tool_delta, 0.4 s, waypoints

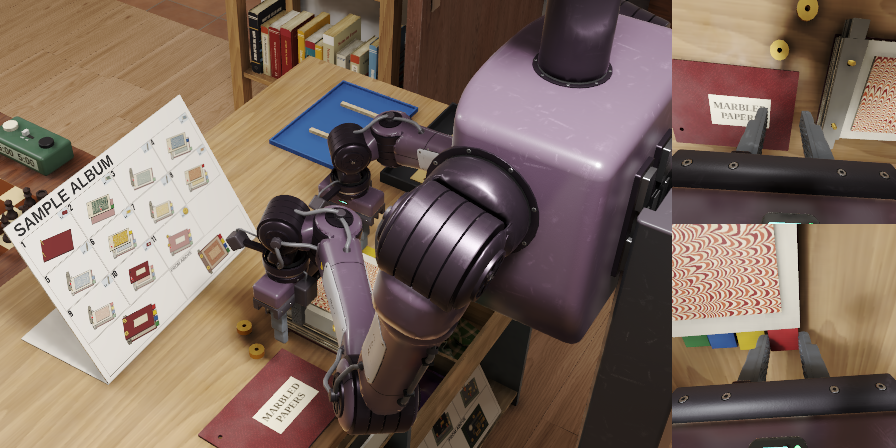R 27 1166 1312, 4 100 4, -83 1 55, 31. L -75 1107 1039, 0 100 0, 56 0 83, 35. Base. Camera 1204, 0 65 76, 100 0 0

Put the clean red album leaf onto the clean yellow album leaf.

R500500498500500500469 L500500500 B500500500
